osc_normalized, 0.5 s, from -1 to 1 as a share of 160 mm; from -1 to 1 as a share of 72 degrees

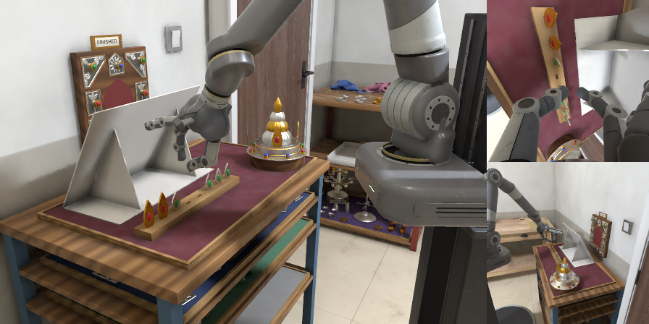R 551 -68 155, 37 -31 -88, 68 -55 48, 13, tips 0 -10 175, 30 126 155, 0 26 178, -30 127 155. Base. Camera 409 871 486, 2 -94 -34, -100 -2 0

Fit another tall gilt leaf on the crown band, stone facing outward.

[0.266, 0.367, -0.216, 0.008, 0.007, 0.137, 0.83, 0.000, 0.000, 0.000, 0.000, 0.000, 0.000, 0.000, 0.000, 0.000, 0.000, 0.000, 0.000, 0.000, 0.000, 0.000]
